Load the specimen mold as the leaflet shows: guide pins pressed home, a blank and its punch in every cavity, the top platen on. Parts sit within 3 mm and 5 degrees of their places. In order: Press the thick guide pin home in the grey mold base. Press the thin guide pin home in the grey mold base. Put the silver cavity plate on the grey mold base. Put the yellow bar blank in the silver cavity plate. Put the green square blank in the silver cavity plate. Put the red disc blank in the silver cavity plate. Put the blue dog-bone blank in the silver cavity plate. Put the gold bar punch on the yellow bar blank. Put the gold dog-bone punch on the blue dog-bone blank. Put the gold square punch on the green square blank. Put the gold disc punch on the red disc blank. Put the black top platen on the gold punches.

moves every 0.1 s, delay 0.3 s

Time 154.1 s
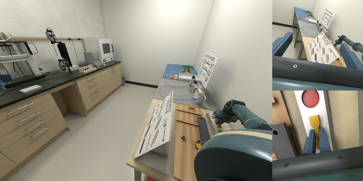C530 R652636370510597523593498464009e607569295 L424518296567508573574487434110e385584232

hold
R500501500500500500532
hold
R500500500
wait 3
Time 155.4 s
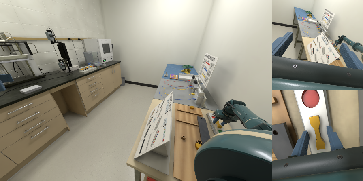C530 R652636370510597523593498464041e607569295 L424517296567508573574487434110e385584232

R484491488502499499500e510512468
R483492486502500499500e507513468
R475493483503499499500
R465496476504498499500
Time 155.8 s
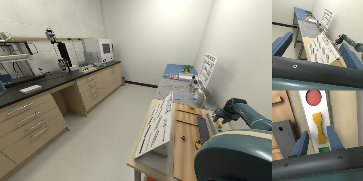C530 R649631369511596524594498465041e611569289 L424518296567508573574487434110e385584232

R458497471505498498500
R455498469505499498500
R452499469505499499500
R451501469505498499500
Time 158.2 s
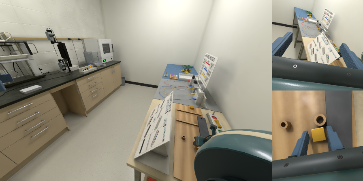C530 R593639331512588547596501473041e599591231 L424518296567508573574487434110e385584232

hold
hold
hold
hold
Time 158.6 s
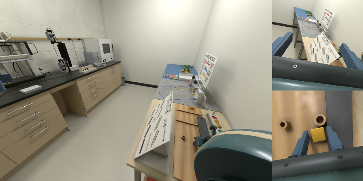C530 R592639331512588547596501473036e599591231 L424518296567508573574487434110e385584232

hold
R500496500500500500504
R500488500
R502478501
R506470503
R519471508500501500500
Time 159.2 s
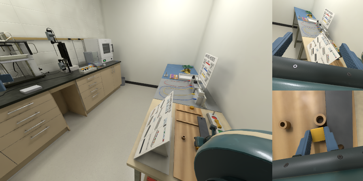C530 R592639331512588547596501473029e599591231 L424518296567508573574487434110e385584232

R536482516500502500500
R548491521500503500500
R550496522500503500500
R551498523500503500500
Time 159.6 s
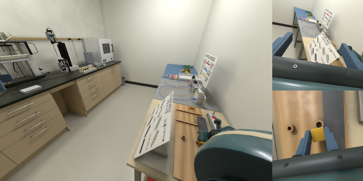C530 R596628333513588546596501473029e603588234 L424518296567508573574487434110e385584232

R551499523500503500500
R549500522500503499500
R546501520501503499500
R541502518
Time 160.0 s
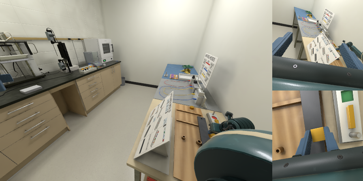C530 R618625343514588545595501468029e608585243 L424518296567508573574487434110e385584232

R533505515500502500500
R523507510
R511510505
R503509501
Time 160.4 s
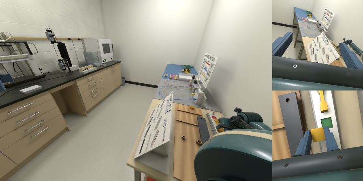C530 R639626352516588545594501465029e612581254 L424518296567508573574487434110e385584232

R500504500
hold
hold
hold
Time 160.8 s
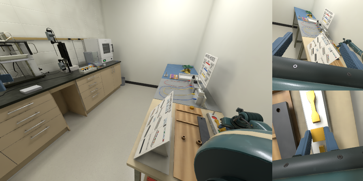C530 R645630355517588545593501464029e612581259 L424518296567508573574487434110e385584232

R500502500500500499500
R499504500
R499504499
R500503499
R500504500
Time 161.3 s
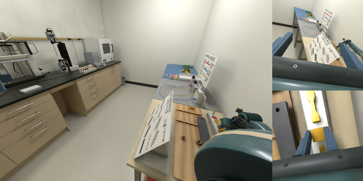C530 R645630355517588545593500464029e612581259 L424518296567508573574487434110e385584232

R500504500
R500504500
R500504500
R500506500
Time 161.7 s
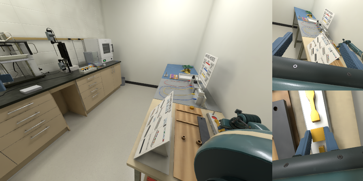C530 R645632355517588545593500464029e612582259 L424518296567508573574487434110e385584232

R500500500
hold
hold
hold
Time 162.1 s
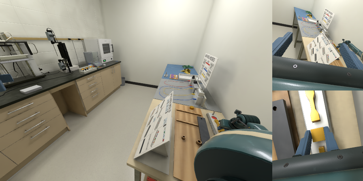C530 R645633355518587545593500464029e612582260 L424518296567508573574487434110e386584232

hold
hold
hold
R499500500499500500500
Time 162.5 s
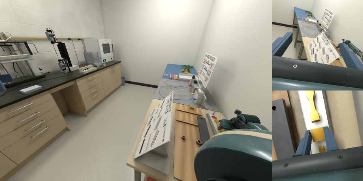C530 R645633355517588545593500463029e611582259 L424518296567508573574487434110e385584232

R499501500498500500500
R499502500
R499502500500500501500
R499503500
R499503500
R499503500
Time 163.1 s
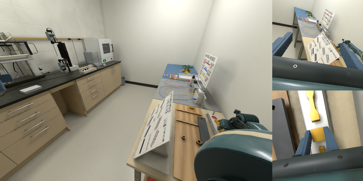C530 R645634355518589543593499463029e612581260 L424518296567508573574487434110e385584232

hold
R500500500500500500500
hold
hold
hold
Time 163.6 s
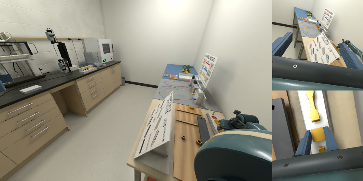C530 R645634355518588544593500463029e612582260 L424518296567508573574487434110e385584232

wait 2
R499501500499500500523
hold
R500500500500500501500
hold
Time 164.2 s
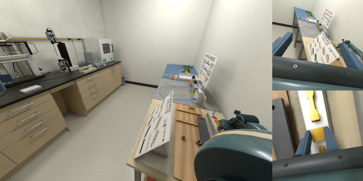C530 R645634355518588544593500463029e612582260 L424518296567508573574487434110e385584232

hold
hold
hold
hold
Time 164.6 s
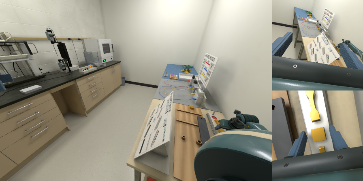C530 R645634355517589543593500463052e612581260 L424518296567508573574487434110e385584232

R500499500
R500493500500500499500
R500484501501501499500
R501472501503503499500
R502462502505505498500
R504454504506506497500
R506447506506507497500
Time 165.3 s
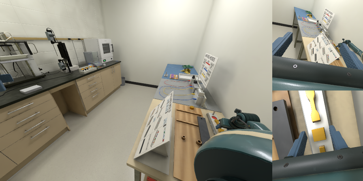C530 R645631355518588544593499463052e612581259 L424518296567508573574487434110e385584232

R508446511506507497500
R511447516507507496500
R517455525507507496500
R523465534506508496500
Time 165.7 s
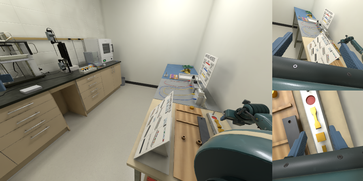C530 R647611357525583549589500455052e614577258 L424518296567508573574487434110e385584232

R525480539506507496500
R526493541505506496500
R524500536505506497500
R519503529504505497500
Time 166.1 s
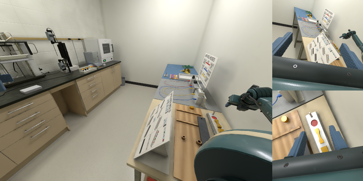C530 R654591368535577554584500445052e616570268 L424518296567508573574487434110e385584232

R514506521503503497500
R509506513502502498500
R504505505501501499500
R501502501
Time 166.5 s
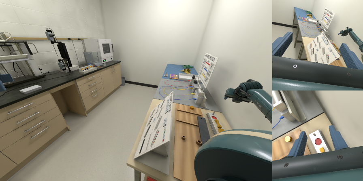C530 R664589383544571555578500438052e616561282 L424518296567508573574487434110e385584232

hold
hold
hold
hold
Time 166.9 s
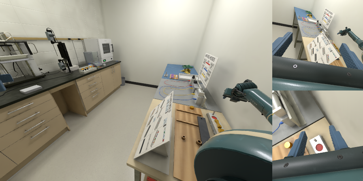C530 R666591387546569556577500436052e615559286 L424518296567508573574487434110e385584232

B498498509
B493495524
B489491541
B486488554
R501500500 B484486562
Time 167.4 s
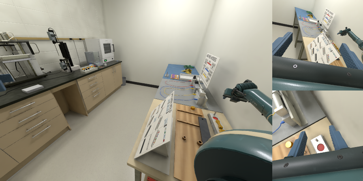C530 R666591387546569556577500437052e616559284 L424518296567508573574487434110e385584233

B484486563
B485488556
B488490545
B492493530
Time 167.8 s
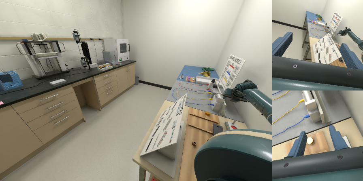C530 R666591387546569556577500437052e616559283 L424518296567508573574487434110e385584235

B497497512
hold
hold
hold
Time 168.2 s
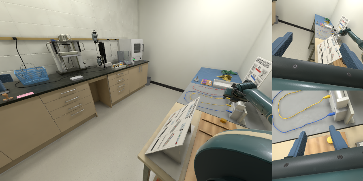C530 R666591387546569556577500436052e615559286 L424517296567508574574487434110e385584232

hold
hold
R500503500e500503500 L500504500e500503500
R500509500e500509500 L500510500e500510500
R500516500e500516500 L500515500e500516500
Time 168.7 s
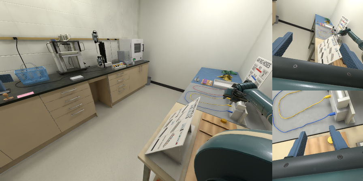C530 R666591387546569556577500436052e615559286 L424518296567508573574487434110e385584232

R500521500e500520500 L500520500e501520499
R500526500e500521500 L500526500e502524497
R500524500e500521500 L500524500e501523498
R500519500e500520500 L500520500e500520500
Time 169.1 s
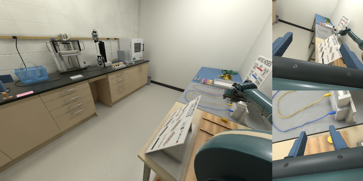C530 R666591387546569556577500436052e615559286 L424518296567508573574487434110e385585232

R500518500e500519500 L500518500e500518501
R500520500e500519500 L500520500e500520500
R500520501e500519501 L500520500e500520500
R500519500e500520501 L500520500e500520500
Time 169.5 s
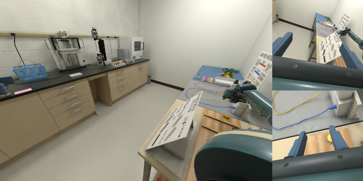C530 R666592387546569556577500436052e615559286 L424519296567508573574487434110e386586231

R500519500e500520500 L500519500e500519500
R500518500e500519500 L500518500e499518500
R500519500e500519500 L500519500e499519501
R500520500e500521500 L500520500e500520501
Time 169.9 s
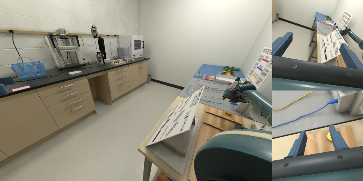C530 R666593387546569556577500436052e615559286 L424520296567508573574487434110e386586231

R500520500e500521500 L500520500e500520500
R500517500e500519500 L500517500e499517501
R500511500e500516501 L500511500e497512503
R500504500 L500504500e498505503
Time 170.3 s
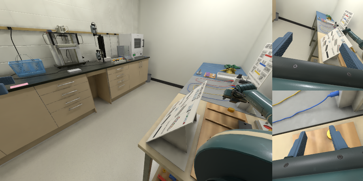C530 R666592387546569556577500437052e615559286 L424519296567508573574487434110e386586231

hold
hold
hold
hold
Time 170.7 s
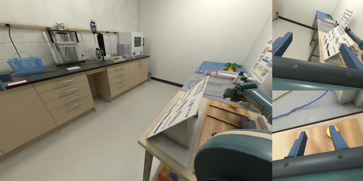C530 R666590387546569556577500437052e615559286 L424517296567508573574487434110e385584232

R505503498
R511506497
R517509495500499500500
R519510494
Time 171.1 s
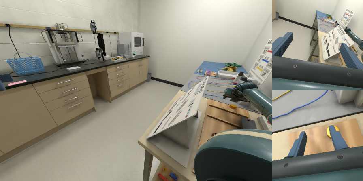C530 R667591387546569556577500437052e615559286 L424517296567508573574487434110e385584232

R516510494
R511509496
R505512499
R501516500
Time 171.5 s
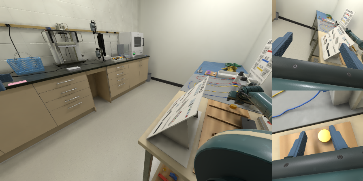C530 R674595384546569556578500437052e615559286 L424517296567508573574487434110e385584232

R500516500
R500513499
R500508500
R500505500
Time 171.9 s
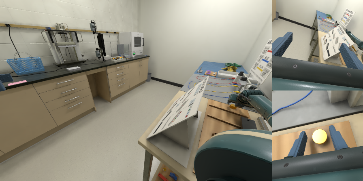C530 R676600384546569556578500437052e614559287 L424517296567508573574487434110e385584232

R500502500500499500500
hold
hold
hold
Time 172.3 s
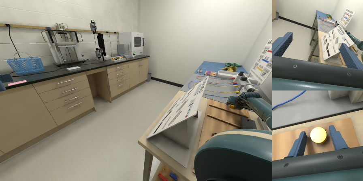C530 R676603384546569556578500437052e614560288 L424517296567508573574487434110e385584232

R500499500
R500497500
hold
hold
hold
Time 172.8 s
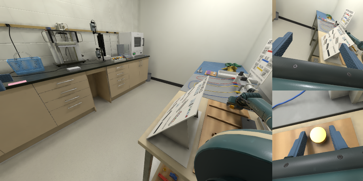C530 R676603384545569557578500438052e614560287 L424517296567508573574487434110e385584232

R500500500500500500477
hold
hold
hold
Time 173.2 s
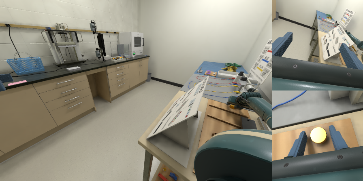C530 R676603384545569557578500438051e614560287 L424517296567508573574487434110e385584232

hold
hold
R500500500500500500494
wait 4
R500498500 L500498500
R500493500e500492500 L500493500e500493500
R500485501e500483501 L500486500e501486499
R499478500e500479500 L500480500e500480499
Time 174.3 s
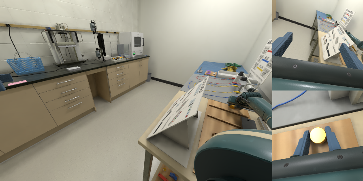C530 R676603384545569557578500438035e614560287 L424517296567508573574487434110e385584232

R499473499e501478499 L500476500e499476501
R500473500e501477499 L499474500e498475502
R500477500e500479500 L499478499e499478501
R500478500e500480500 L500479500e500479500
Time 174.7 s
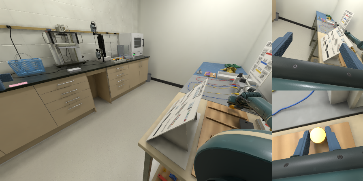C530 R676603384545569557578500438035e614560287 L424517297567508573574487434110e385584232

R500478500e500479500 L500479500e500479500
R500478500e500479500 L500479500e500479500
R500479500e500479500 L500479499e500480500
R499479500e500479500 L500479499e500480500
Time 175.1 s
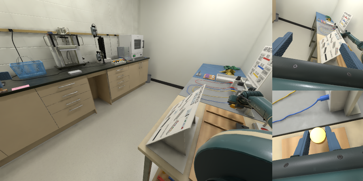C530 R676601384545569556578500438035e614560287 L424516296567508573574487434110e385583232

R500482500e500480500 L500482500e501482499
R500487500e499482501 L500488500e503487496
R500493500
L499499500
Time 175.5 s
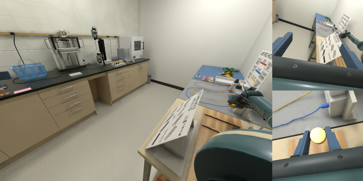C530 R676601384545569557578500438035e614560287 L424516296567508574574487434110e384583233

hold
hold
hold
R502502492
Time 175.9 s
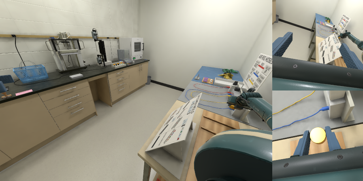C530 R676603384545569556578500438035e614560287 L424518296567508574574487434110e385585231

R505506482
R509511470
R513514462
R516517453
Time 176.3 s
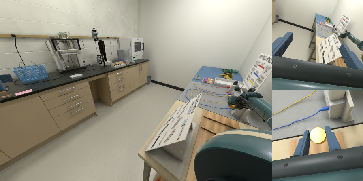C530 R676603382545569557578500438035e615561286 L424518296567508573574487434110e385584232

R516518449
R516518448
R515517453
R513516461
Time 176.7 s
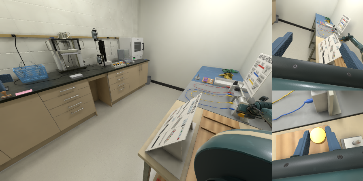C530 R682610366545569557578500438035e616569272 L424518296567508573574487434110e385584232

R509515470 L500500500
R505515484
R501514495
R499508501
